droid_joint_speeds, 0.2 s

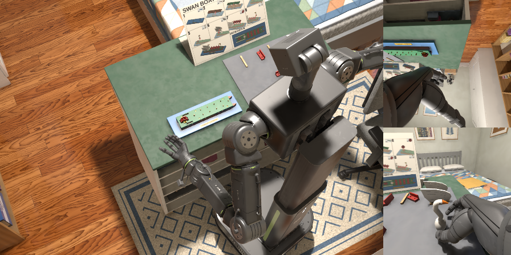R joints -18 64 -39 66 59 28 71, 326 -515 31, 47 50 -73, 73 -68 0, 25, tips 13 13 104, 13 66 106, 5 36 63, -8 34 56, -18 32 50. L joints -51 23 10 124 -103 -6 -12, 341 344 226, 88 38 28, -46 52 72, 81, tips 13 10 103, 18 -89 104, 3 -90 105, -11 -90 102, -24 -88 86. Torso joints 914. Base. Camera -337 682 1866, 36 -26 -90, -62 -79 -3

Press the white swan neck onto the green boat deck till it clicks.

[0.14, -0.11, -0.06, -0.10, -0.09, -0.05, 0.02, 0.69, 0.000, 0.000, 0.000, 0.000, 0.000, 0.000, 0.000, 0.000, 0.000, 0.000, 0.000, 0.000, 0.000, 0.000, 0.000, 0.00, 0.00, 0.00, 0.00, 0.00, 0.00, 0.00, 0.00, 0.000, 0.000, 0.000, 0.000, 0.000, 0.000, 0.000, 0.000, 0.000, 0.000, 0.000, 0.000, 0.000, 0.000, 0.000, 0.000, 0.000, 0.000, 0.00]
